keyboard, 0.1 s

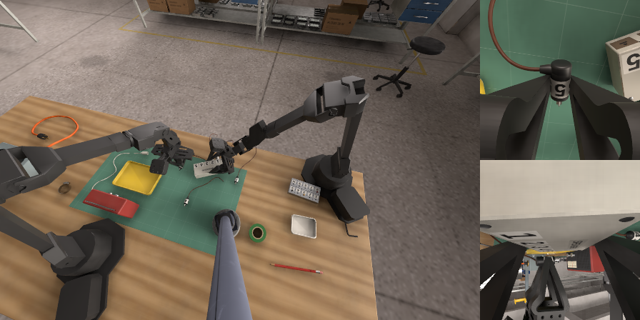R -131 612 319, -80 56 -20, 25 1 -97, 55. L -251 599 313, -1 99 -11, 98 -2 -18, 14. Camera 649, 0 87 49, 100 0 0

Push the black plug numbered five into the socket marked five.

R> x10 L> d9 w11 q5 x10
